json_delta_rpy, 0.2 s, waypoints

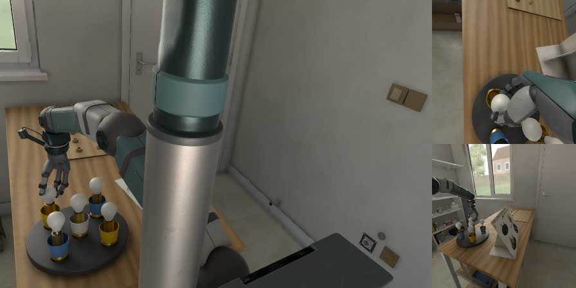R 682 180 155, -40 45 -80, 52 -60 -60, 38, tips 15 19 124, 21 72 125, 4 72 125. Base. Camera -235 280 796, 71 -55 -44, -55 -82 14

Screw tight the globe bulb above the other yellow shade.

{"arm": {"position": {"x": -1.1, "y": -1.7, "z": -2.0}, "rotation": {"roll": 0.0, "pitch": -0.1, "yaw": -21.7}, "grip": 0.24, "thumb": {"thumb_x": 1.8, "thumb_y": 20.4, "thumb_z": -3.8}, "index": {"index_x": -1.0, "index_y": -14.9, "index_z": -3.0}, "middle": {"middle_x": 0.1, "middle_y": -6.8, "middle_z": -1.8}}}
